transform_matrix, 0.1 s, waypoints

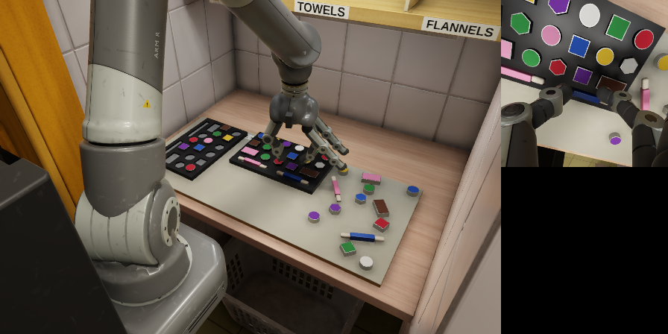R 529 -14 76, 1 -1 -100, 30 -95 1, 32, tips 0 -28 176, 30 122 159, 0 27 178, -30 122 159. Camera -145 -361 647, 64 45 -63, 55 -83 -4
matrix: 0.953 0.303 0.005 0.529 0.303 -0.953 -0.005 -0.014 0.004 0.007 -1.000 0.076; gripper: 0.032; thumb: 0.000 -0.028 0.176; index: 0.030 0.122 0.159; middle: 0.000 0.027 0.178; ring: -0.030 0.122 0.159

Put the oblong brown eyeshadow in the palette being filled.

matrix: 0.924 0.381 0.006 0.521 0.382 -0.924 -0.006 -0.089 0.004 0.008 -1.000 0.076; gripper: 0.031; index: 0.030 0.126 0.155; ring: -0.030 0.126 0.155
